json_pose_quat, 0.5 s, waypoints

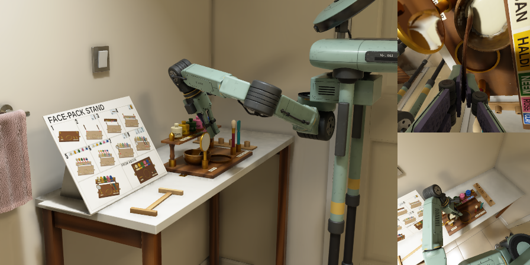R 563 147 930, -35 -29 -89, 88 -41 -22, 4. Base. Camera -208 1742 1324, 45 -87 -22, -89 -46 0
{"arm": {"position": [0.563, 0.147, 0.930], "rotation": [0.022, 0.808, 0.541, -0.231], "gripper": 0.004}, "base": [0.000, 0.000, 0.000]}

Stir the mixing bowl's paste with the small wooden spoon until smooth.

{"arm": {"position": [0.589, 0.149, 0.923], "rotation": [0.077, 0.866, 0.475, -0.135], "gripper": 0.000}}
